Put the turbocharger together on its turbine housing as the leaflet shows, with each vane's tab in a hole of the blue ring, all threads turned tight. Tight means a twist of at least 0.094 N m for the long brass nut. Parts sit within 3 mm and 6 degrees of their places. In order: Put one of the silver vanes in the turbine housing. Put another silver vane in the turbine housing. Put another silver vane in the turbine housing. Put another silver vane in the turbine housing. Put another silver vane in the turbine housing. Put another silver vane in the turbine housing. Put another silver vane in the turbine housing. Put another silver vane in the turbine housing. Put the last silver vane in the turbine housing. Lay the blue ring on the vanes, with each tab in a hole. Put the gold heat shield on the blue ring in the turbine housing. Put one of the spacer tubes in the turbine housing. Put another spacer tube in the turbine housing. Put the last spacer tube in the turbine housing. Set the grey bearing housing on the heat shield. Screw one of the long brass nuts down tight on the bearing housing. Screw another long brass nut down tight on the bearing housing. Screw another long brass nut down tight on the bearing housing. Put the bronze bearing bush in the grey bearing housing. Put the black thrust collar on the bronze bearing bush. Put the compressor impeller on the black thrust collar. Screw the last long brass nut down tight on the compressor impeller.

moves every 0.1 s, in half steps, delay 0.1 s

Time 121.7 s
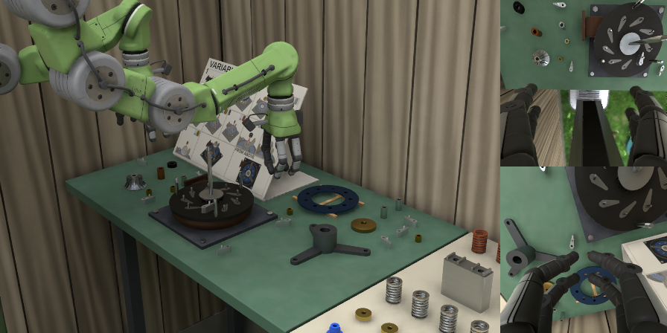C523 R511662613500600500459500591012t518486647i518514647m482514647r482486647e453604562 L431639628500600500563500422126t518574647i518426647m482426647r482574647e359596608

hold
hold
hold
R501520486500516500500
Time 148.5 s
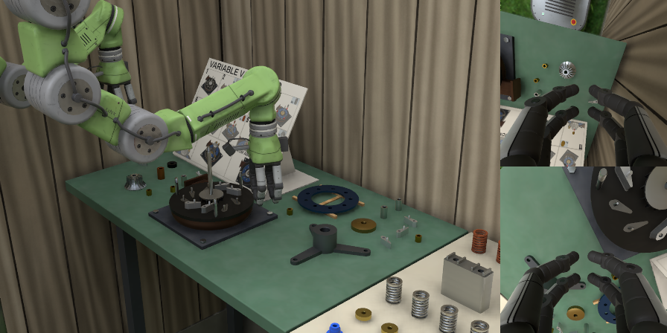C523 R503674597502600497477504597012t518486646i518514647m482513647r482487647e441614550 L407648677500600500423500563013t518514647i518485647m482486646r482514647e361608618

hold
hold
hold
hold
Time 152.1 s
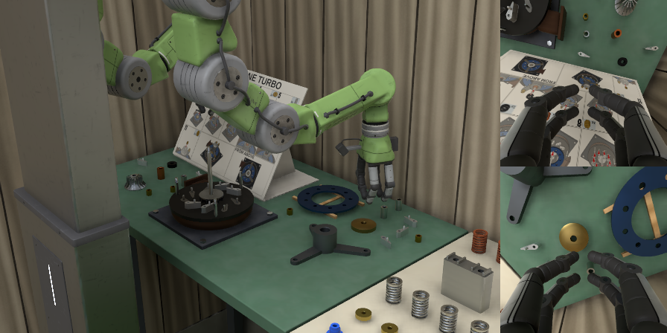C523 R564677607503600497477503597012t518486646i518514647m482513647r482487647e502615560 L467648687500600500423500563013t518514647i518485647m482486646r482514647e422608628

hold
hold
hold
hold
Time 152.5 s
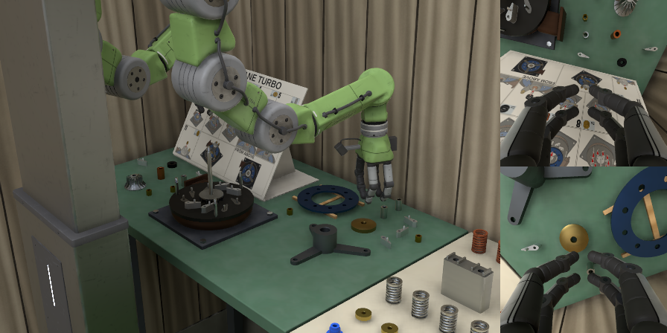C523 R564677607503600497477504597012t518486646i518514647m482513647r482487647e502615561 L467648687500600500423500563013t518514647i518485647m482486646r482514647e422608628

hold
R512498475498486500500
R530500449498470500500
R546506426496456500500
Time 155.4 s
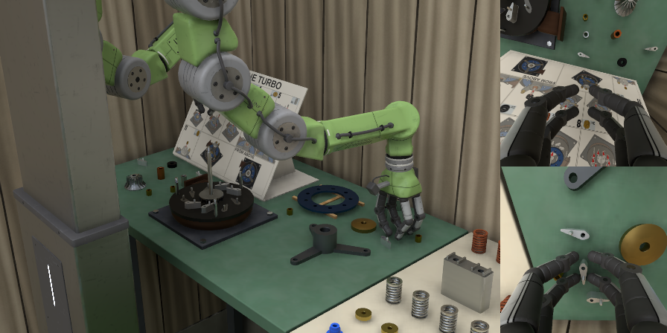C523 R576690589504600495442507581012t518486646i518514647m482513647r482487647e506616556 L467648687500600500423500563013t518514647i518485647m482486646r482514647e422608628

Rt500505500i500494500m500495500r500505500
hold
Rt500505500i500494500m500495500r500505500
Rt500505500i500494500m500499500r500501500
Rt500505500
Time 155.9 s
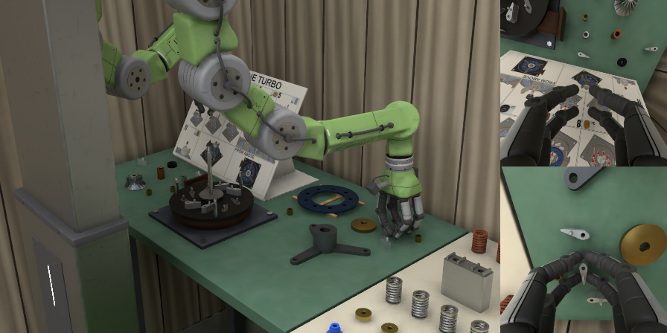C523 R576690589504600495442507581000t518492647i518507647m482510647r482490647e506616556 L467648687500600500423500563013t518514647i518485647m482486646r482514647e422608628

Rt500502498i500495497m500493497r500506497
Rt500501498r500507497
hold
hold
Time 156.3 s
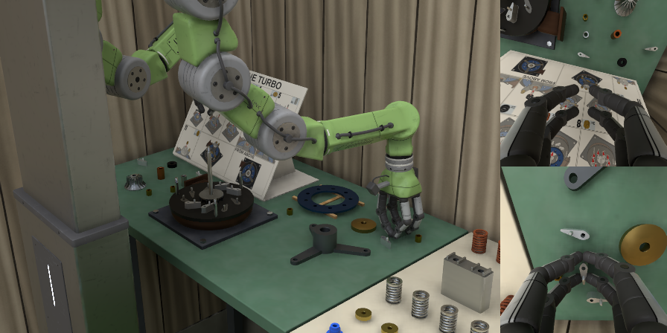C523 R576690589504600495442507581000t518493646i518506646m482509647r482491647e506616556 L467648687500600500423500563013t518514647i518485647m482486646r482514647e422608628

R490476501500496500500
R474458504500488502500
R441454513500472502500
R406462522500458502500
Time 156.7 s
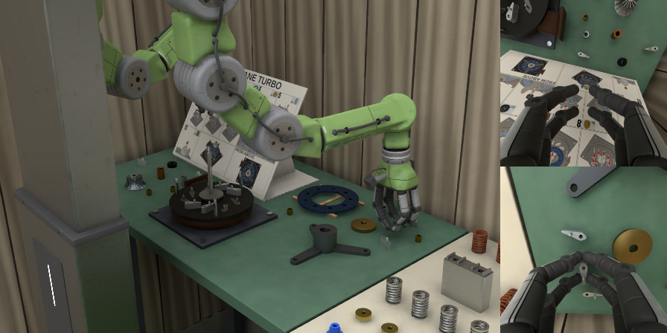C523 R570684590504600495435506575000t518493646i518506646m482509647r482491647e501617554 L467648687500600500423500563013t518514647i518485647m482486646r482514647e422608628

R384468528500448504500
R376472529498444504500
R374476529498442504500
R372478529500442504500
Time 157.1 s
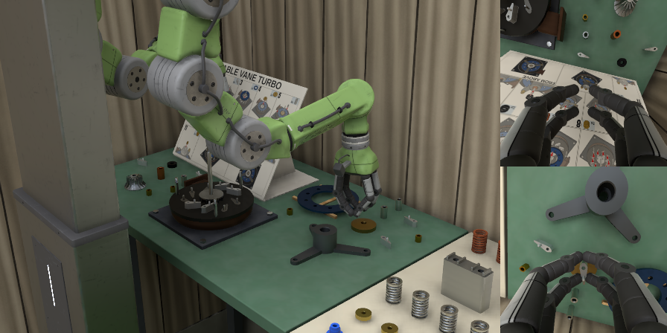C523 R546678596505600497411506546000t518493646i518506646m482509647r482491647e485618548 L467648687500600500423500563013t518514647i518485647m482486646r482514647e422608628

R374478531501442506500
R374476529500442504500
R374476529500442504500
R372476529500442504500
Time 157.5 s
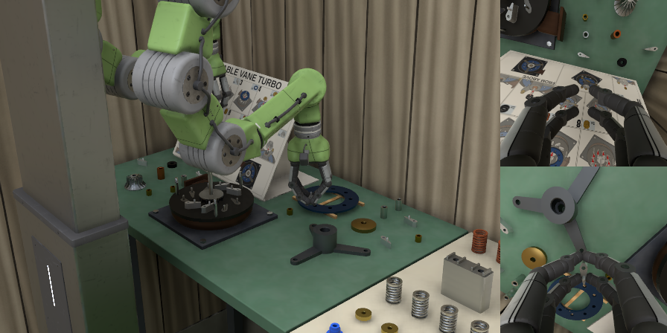C523 R521673603504600498400504506000t518493646i518506646m482509647r482491647e476618540 L467648687500600500423500563013t518514647i518485647m482486646r482514647e422608628

R372478529502440504500
R372480529502442504500
R378484529502444504500
R390494526500450504500
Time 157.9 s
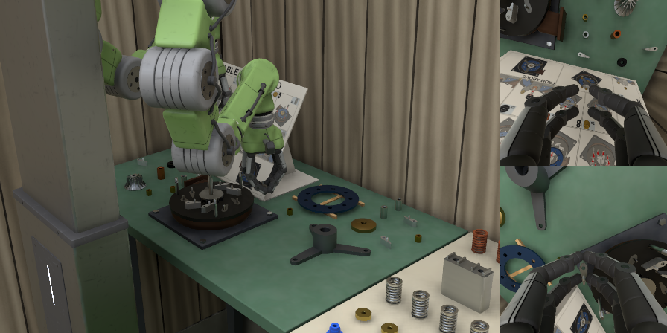C523 R495669609504600501406504466000t518493646i518506646m482509647r482491647e474616535 L467648687500600500423500563013t518514647i518485647m482486646r482514647e422608628

R425512516500464504500
R458528508500480502500
R484524501
R494510499502498502500
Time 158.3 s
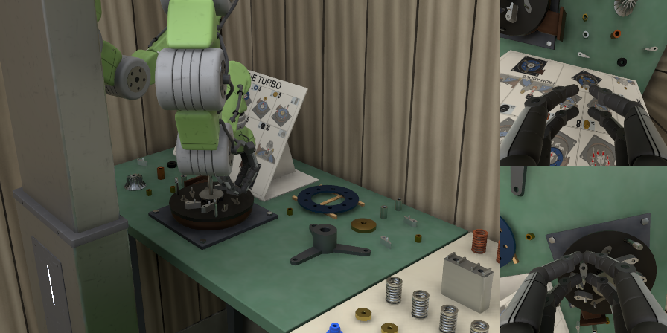C523 R485673612503600501413503451000t518493646i518506646m482509647r482491647e475617535 L467648687500600500423500563013t518514647i518485647m482486646r482514647e422608628

hold
hold
hold
R500502500
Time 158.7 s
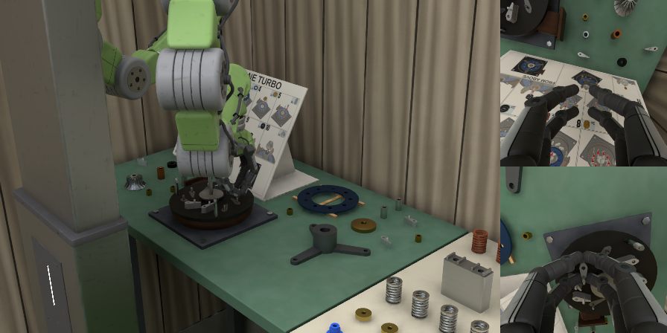C523 R484673612502600501413502451000t518493646i518506646m482509647r482491647e475617535 L467648687500600500423500563013t518514647i518485647m482486646r482514647e422608628

R500506502500502500500
R500506502
R500506500
R500506496
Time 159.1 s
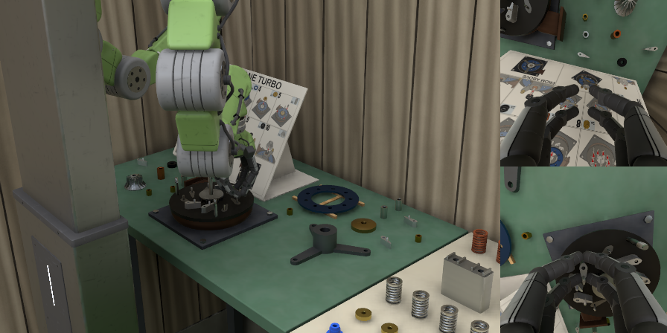C523 R485674613502600501413502451000t518493646i518506646m482509647r482491647e475618535 L467648687500600500423500563013t518514647i518485647m482486646r482514647e422608628

R500508496
R498508496
R498510498
R500512498
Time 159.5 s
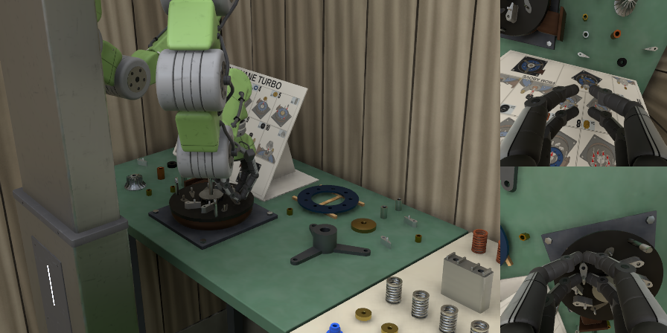C523 R485676612502600501413502451000t518493646i518506646m482509647r482491647e475618535 L467648687500600500423500563013t518514647i518485647m482486646r482514647e422608628

R500512498
hold
hold
hold
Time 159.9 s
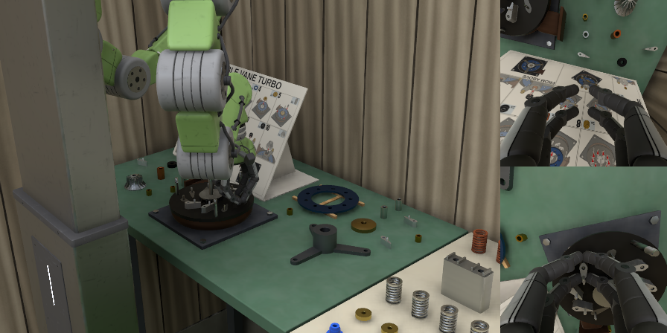C523 R485678612502600501413502451000t518493646i518506646m482509647r482491647e475619535 L467648687500600500423500563013t518514647i518485647m482486646r482514647e422608628

Ri500498499m500495498r500505498
Rt500498500i500502500m500499499r500501499
Rt500494501i500507501m500504500r500496500
Rt500493501i500508501m500505500r500495500
Rm500505500r500495500
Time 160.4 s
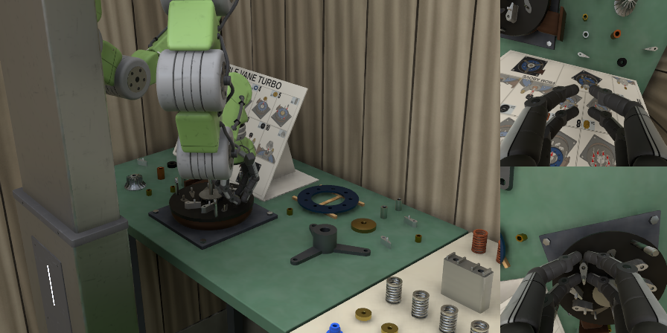C523 R485678612502600501413502451008t518488647i518511647m482512647r482488646e475619535 L467648687500600500423500563013t518514647i518485647m482486646r482514647e422608628

Rm500503500r500497500
Rm500501500r500499500
hold
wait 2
R505482494 L483494517
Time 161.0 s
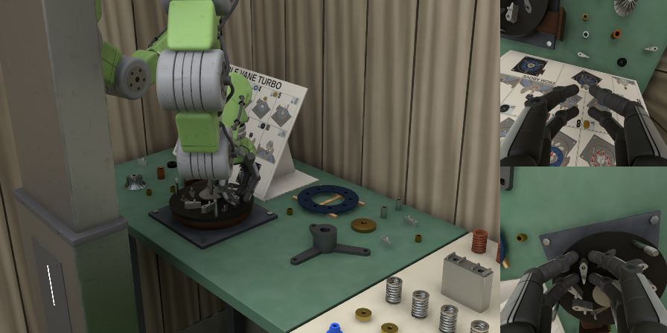C523 R485678612502600501413502451013t518485647i518514647m482515647r482485646e475619535 L467648687500600500423500563013t518514647i518485647m482486646r482514647e422608628

R517466483e500498498 L463488539e499480514
R541470458500502500500 L443480563
R565484436500504500500 L430476576
R584496421500504500500 L423474583
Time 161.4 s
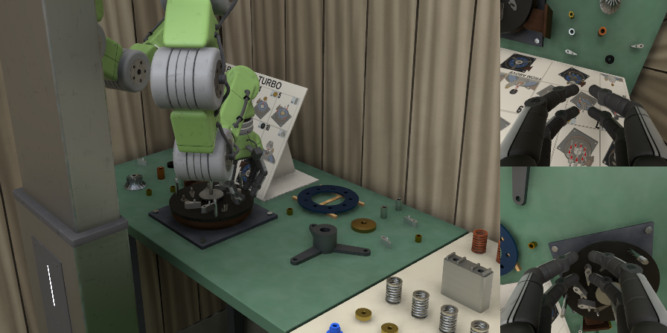C523 R493672605501600502412502453013t518485647i518514647m482515647r482485646e473618530 L457645699501600499423501563013t518514647i518485647m482486646r482514647e422604633

R591502416498506500500 L425474581
R595508420498506498500 L439480565502500502500
R600508427498506498500 L456484548
R609508438498506498500 L476492524
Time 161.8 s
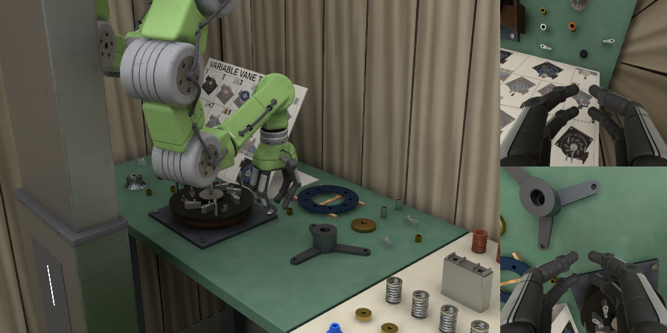C523 R512673589500600502410501456013t518485647i518514647m482515647r482485646e466616527 L444641713501600500423501563013t518514647i518485647m482486646r482514647e422600643

R614508450498506498500
R619508464498504498500 L500498498
R622508475498504498500
R626508489498506498500
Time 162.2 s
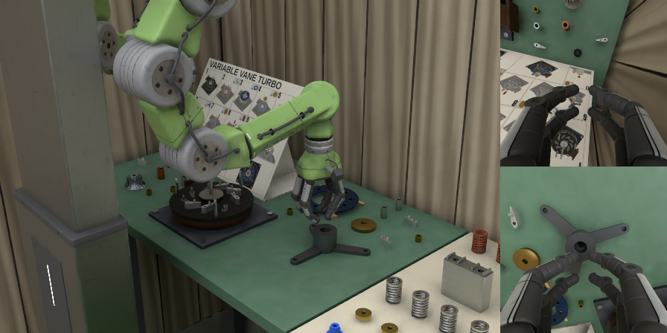C523 R536675582500600501409500459013t518485647i518514647m482515647r482485646e473617537 L443640714500600500423500563013t518514647i518485647m482486646r482514647e421600643

R624508497498506498500
R618510500498506498500
R604516501
R574524500500502498500
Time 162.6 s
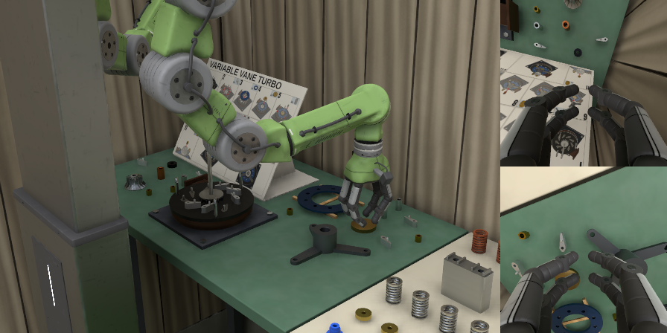C523 R560678582499600500407499463013t518485647i518514647m482515647r482485646e491617547 L443640714500600500423500563013t518514647i518485647m482486646r482514647e421600643

R542526498
R516518499
hold
R500500498
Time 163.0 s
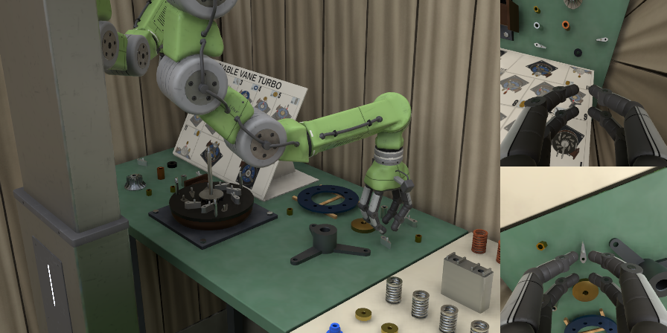C523 R566682582499600500407499463013t518485647i518514647m482515647r482485646e496617549 L443640714500600500423500563013t518514647i518485647m482486646r482514647e421600643

R500498498500502498500
hold
hold
hold
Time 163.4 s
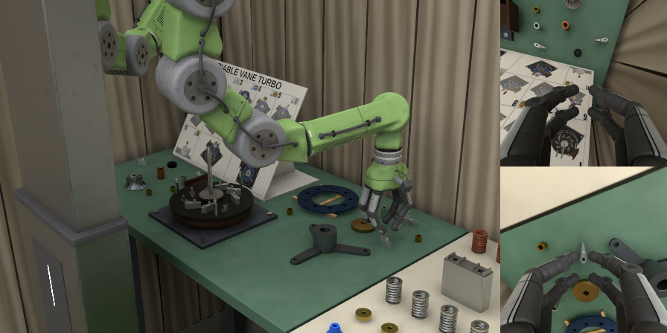C523 R566682582500600500407500464013t518485647i518514647m482515647r482485646e496617549 L443640714500600500423500563013t518514647i518485647m482486646r482514647e421600643

hold
R498516498
R498532498502498500500
R500540498
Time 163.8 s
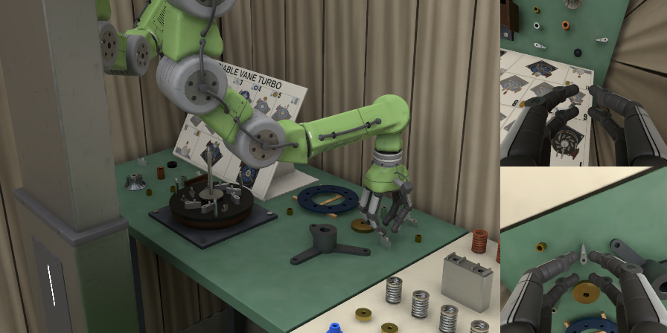C523 R566685582500600500407500463013t518485647i518515647m482515647r482485646e496618549 L443640714500600500423500563013t518514647i518485647m482486646r482514647e421600643

R500536498
R498522500
Re504488504
hold
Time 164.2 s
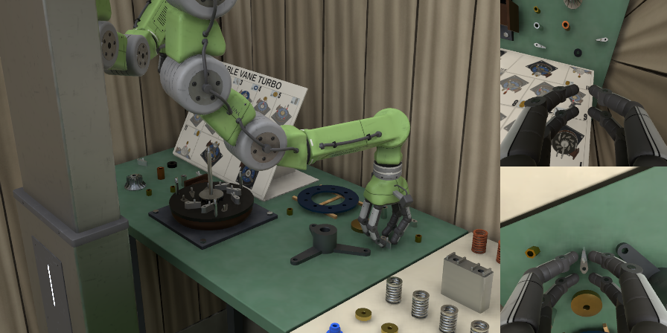C523 R566690582500600501407500463013t518485647i518514647m482515647r482485646e496618549 L443640714500600500423500563013t518514647i518485647m482486646r482514647e421600643

hold
hold
Rt500503500i500496500m500497500r500502500
Rt500505500i500494500m500495500r500505500
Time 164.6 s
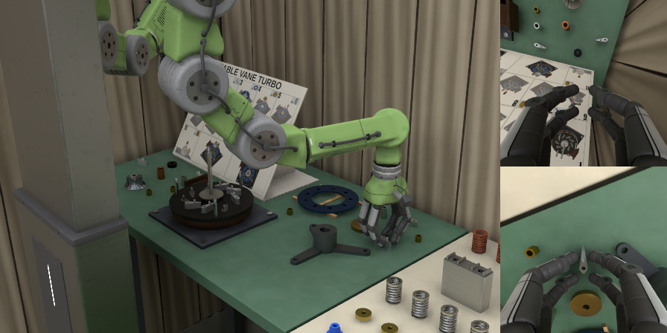C523 R566690582500600501407500463012t518486647i518514647m482514647r482486646e496618549 L443640714500600500423500563013t518514647i518485647m482486646r482514647e421600643

Rt500505500m500495500
Rt500505500i500494500m500494500r500505500
Rt500501500i500498499m500494500r500505500
Ri500499499m500494500r500505500
